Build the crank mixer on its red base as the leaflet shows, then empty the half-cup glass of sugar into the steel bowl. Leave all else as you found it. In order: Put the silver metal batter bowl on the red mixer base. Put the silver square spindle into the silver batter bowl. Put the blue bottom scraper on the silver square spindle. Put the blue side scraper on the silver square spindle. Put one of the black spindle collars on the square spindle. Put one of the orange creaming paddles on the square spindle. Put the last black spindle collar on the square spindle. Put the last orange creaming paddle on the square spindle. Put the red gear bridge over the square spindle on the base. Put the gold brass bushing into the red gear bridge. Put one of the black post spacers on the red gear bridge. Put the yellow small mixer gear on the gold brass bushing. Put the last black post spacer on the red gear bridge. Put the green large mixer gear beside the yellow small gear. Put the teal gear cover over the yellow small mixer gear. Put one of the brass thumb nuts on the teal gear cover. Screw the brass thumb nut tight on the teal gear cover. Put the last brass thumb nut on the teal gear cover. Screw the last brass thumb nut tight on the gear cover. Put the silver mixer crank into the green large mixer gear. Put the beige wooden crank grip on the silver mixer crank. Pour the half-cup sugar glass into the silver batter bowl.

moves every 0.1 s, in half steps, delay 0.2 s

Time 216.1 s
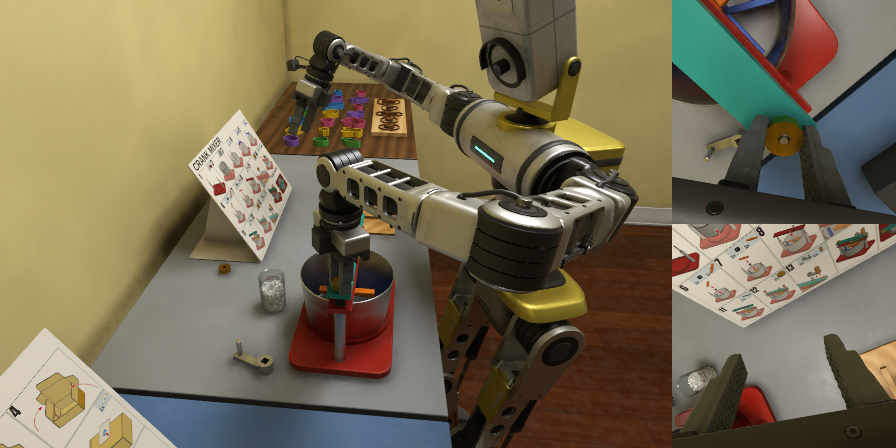C531 R474605538464593491535523591064e544583586 L499629413500600500525500403027e544570356

L500500498498616500500e500506498
L500500498498608500500
L500500498498568500500
hold
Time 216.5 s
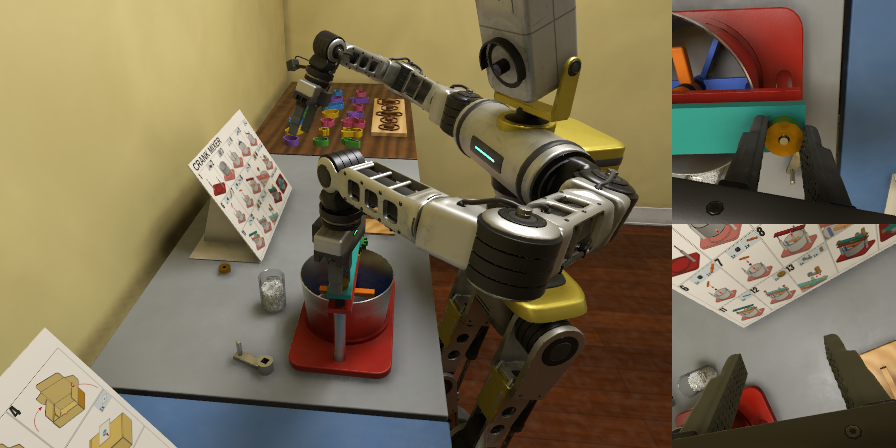C531 R474605538464593491534523591064e544583586 L499630412500600501444500417027e544572355

hold
hold
L500498498500452500512
L500498498500404500500e502486502
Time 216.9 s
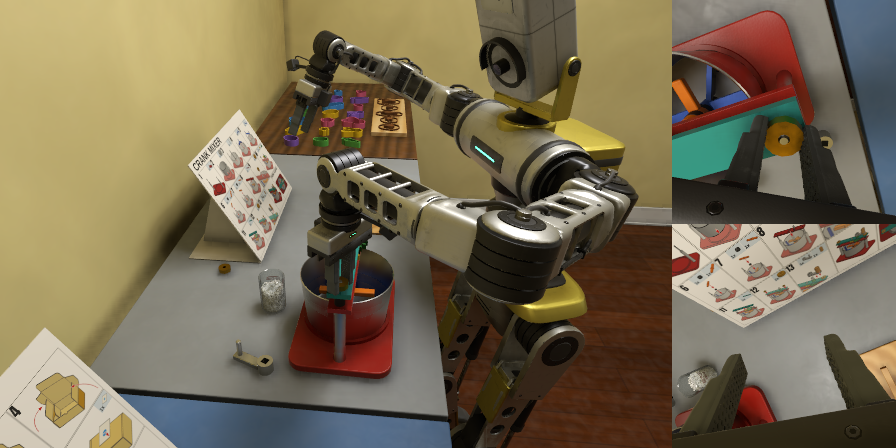C531 R474605538464593491535523591064e544583586 L499630412500600501436500423027e544573355

L500500498500384500500
L502500500500384500500
L502500500500386500500
L500500500500384500500e500484506
